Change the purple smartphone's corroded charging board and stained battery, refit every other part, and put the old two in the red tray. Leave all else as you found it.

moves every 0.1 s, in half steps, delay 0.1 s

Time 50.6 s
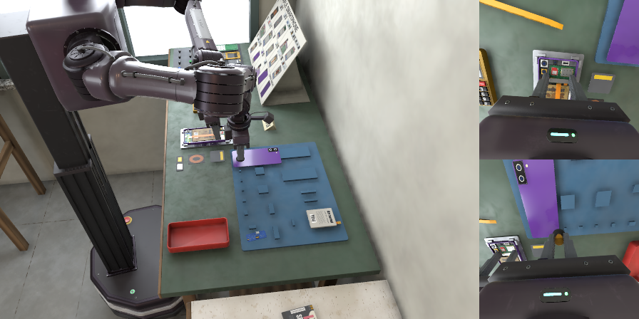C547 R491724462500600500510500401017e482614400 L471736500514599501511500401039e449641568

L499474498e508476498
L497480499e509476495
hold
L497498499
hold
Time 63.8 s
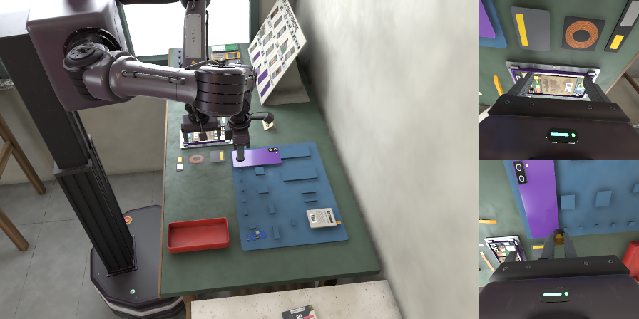C547 R491724462500600500510500401016e482614400 L458736494498597526400500490100e459622533

hold
L498496501
L498492501
L498482501
L498474501
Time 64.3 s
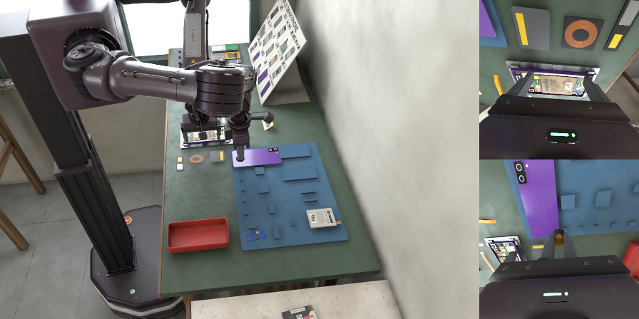C547 R491724462500600500510500401016e482614400 L458735494497597526400500490100e459621533

L497482502
hold
L498498501
hold
L498498508500500500494
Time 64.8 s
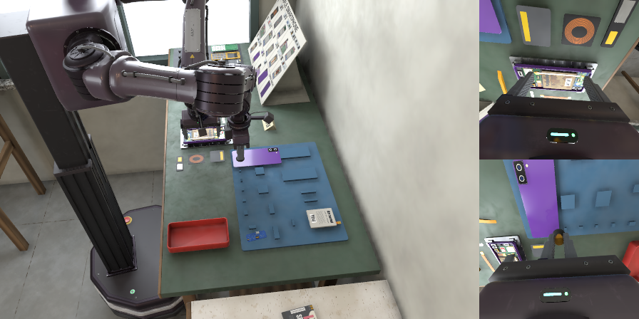C547 R491724462500600500510500401016e482614400 L458731494497597526400500490100e459619534

L494494541
L488490574499500498494
L487498592
L488510593
L491530566
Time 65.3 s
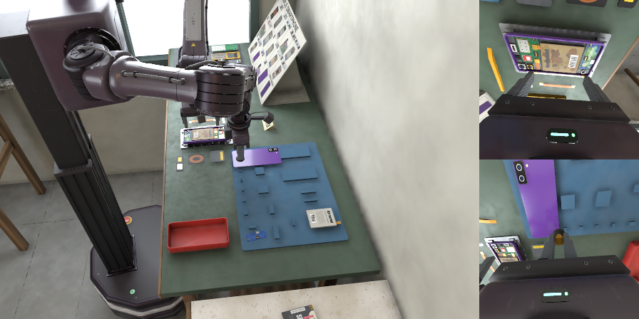C547 R491724462500600500510500401016e482614400 L457731511498597525400500490099e458616546

L493542535e496534525
L497536514e498538515
L498520504500500500514e497526511
L497506499500500500506e499514505
L498500501
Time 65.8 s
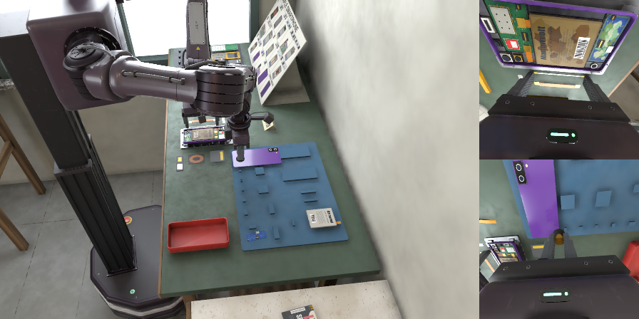C547 R491724462500600500510500401016e482614400 L456739518497597526400500490099e457622554

hold
hold
hold
hold
hold
L499470491
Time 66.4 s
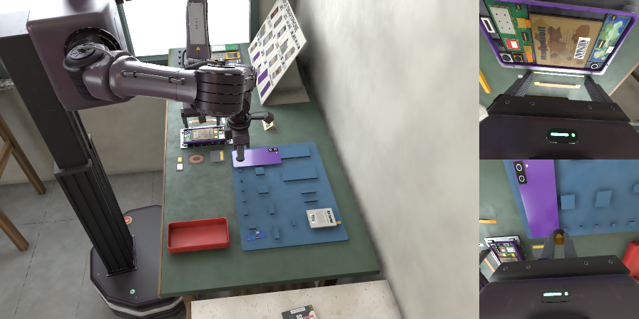C547 R491724462500600500510500401016e482614400 L456739518497597526400500490105e456622554

L502444476500500500485
L509452448
L514476422500500500472
L517490408
L519500407500500500479
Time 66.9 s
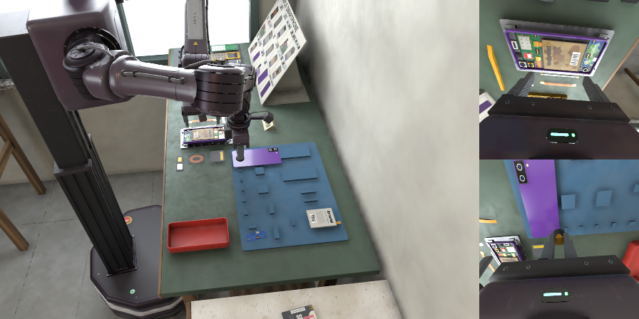C547 R491724462500600500510500401016e482614400 L458730507498597525400500490091e458619547

L514512422
L507520442
L504524472
L499522498
L498514508
